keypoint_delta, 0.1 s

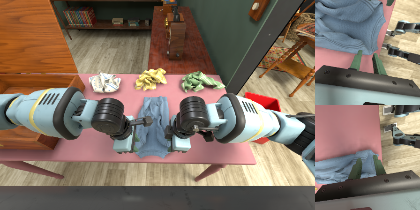R 50 481 185, -21 98 -1, -1 -1 -100, 32. L -83 482 184, 20 98 1, -1 1 -100, 30. Base. Head 0 52. Camera 536, 0 79 62, 100 0 0

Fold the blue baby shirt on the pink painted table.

R497518502501499500501499500 L502518500499499499499499499 B500500500
